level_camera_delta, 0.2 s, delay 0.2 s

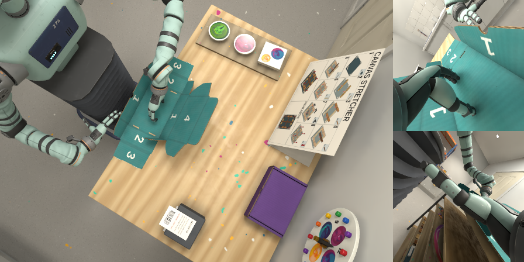R -357 1078 228, 36 85 38, 58 -52 62, 81, tips 103 15 34, 22 120 81, 4 129 85. L -154 1038 290, 12 99 -6, 40 1 92, 69, tips 12 2 104, 18 -80 105, 4 -80 105. Base. Camera 1902, 1 98 19, 100 -1 0

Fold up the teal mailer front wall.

R494501513500508500500t500500500i501501500m500500500 L495509503500509500498t505500500i500502501m500500500 B500500500
